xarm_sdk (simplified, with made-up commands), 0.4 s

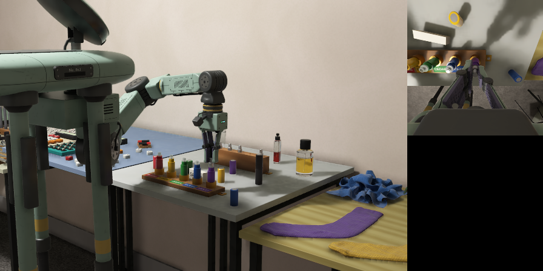R 496 -241 116, 0 0 -100, -9 -100 0, 11. Base. Camera -848 -1199 512, 79 58 -19, 60 -80 0
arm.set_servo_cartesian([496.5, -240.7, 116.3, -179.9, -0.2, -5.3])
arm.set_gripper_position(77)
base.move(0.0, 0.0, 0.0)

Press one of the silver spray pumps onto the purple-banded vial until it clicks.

arm.set_servo_cartesian([496.9, -240.2, 117.0, -180.0, -0.2, -5.3])
arm.set_gripper_position(205)
base.move(-0.3, 0.1, 0.0)
